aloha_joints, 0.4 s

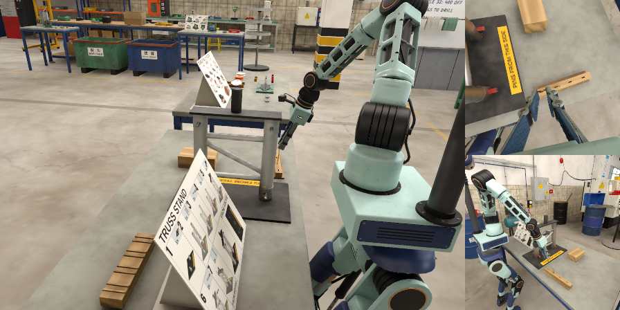R joints 112 39 44 118 -30 20 -50, 222 -462 157, 32 -17 -93, -3 -98 17, 19. Torso joints 392. Base. Camera 322 783 671, 7 -90 -42, -99 -10 4
[1.949, 0.686, 0.763, 2.052, -0.530, 0.347, -0.881, 0.14, 0.392, 0.000, 0.000, 0.000]

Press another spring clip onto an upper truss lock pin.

[1.936, 0.484, 0.880, 1.968, -0.383, 0.632, -0.692, 0.00, 0.392, 0.000, 0.000, 0.000]
